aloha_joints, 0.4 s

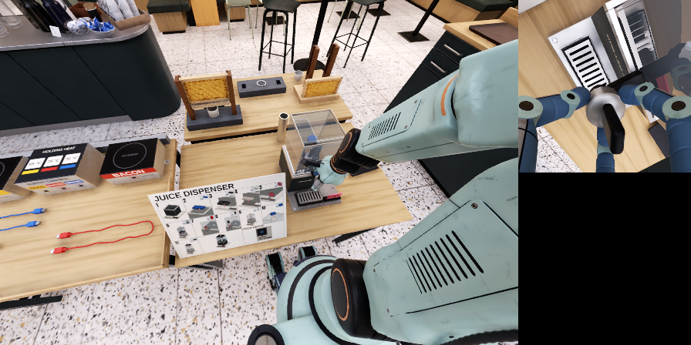R joints 16 -2 145 18 18 21, 290 -75 187, 21 0 -98, 57 -81 13, 33, tips 0 -24 146, 22 11 147, -21 13 145. Torso joints 247. Base. Camera 40 197 739, 50 -10 -86, -19 -98 0
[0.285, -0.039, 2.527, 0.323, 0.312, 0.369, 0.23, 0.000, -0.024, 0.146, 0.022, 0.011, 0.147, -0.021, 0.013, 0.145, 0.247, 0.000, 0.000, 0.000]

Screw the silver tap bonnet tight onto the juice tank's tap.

[0.289, -0.043, 2.528, 0.335, 0.316, 0.414, 0.30, 0.000, -0.030, 0.146, 0.027, 0.014, 0.147, -0.026, 0.017, 0.145, 0.247, 0.000, 0.000, 0.000]
